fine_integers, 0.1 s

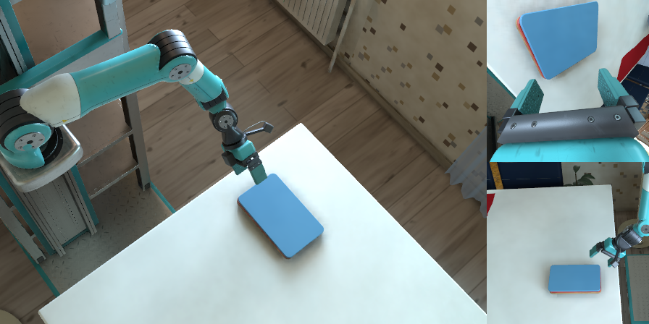R 509 345 893, 67 1 -75, 75 -1 67, 94. Camera 981 -214 2411, -30 33 -89, 64 77 7
50923,34479,89344,18010,17987,6987,9400

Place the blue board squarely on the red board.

done
